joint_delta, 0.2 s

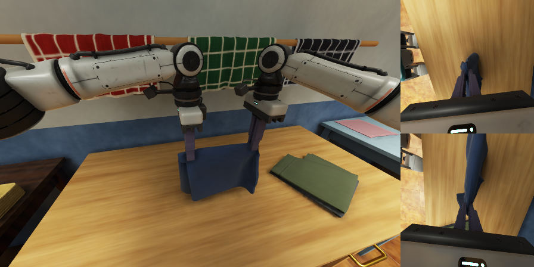R joints 103 30 -83 77 98 -106 -54, 526 -180 1039, -1 0 -100, 98 21 -1, 8. L joints 110 13 -92 78 109 -97 -12, 478 31 1039, 0 1 -100, 98 22 0, 9. Torso joints 325. Base. Head 0 32. Camera 160 0 1316, 85 0 -53, 0 -100 0

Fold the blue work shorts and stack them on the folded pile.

R496502497505498505502498 L496504497507497506502496 T525 B500500500
